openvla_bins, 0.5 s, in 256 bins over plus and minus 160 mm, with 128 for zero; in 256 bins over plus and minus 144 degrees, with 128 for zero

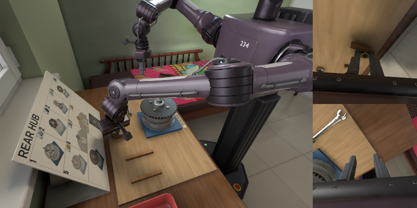R -74 -181 856, -2 79 61, 18 -60 78, 36. L -183 128 682, -23 56 80, -82 33 -47, 18. Base. Camera 552, 2 -79 -61

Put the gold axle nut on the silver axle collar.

128 128 128 128 128 128 83 135 115 112 128 128 128 20 128 128 128
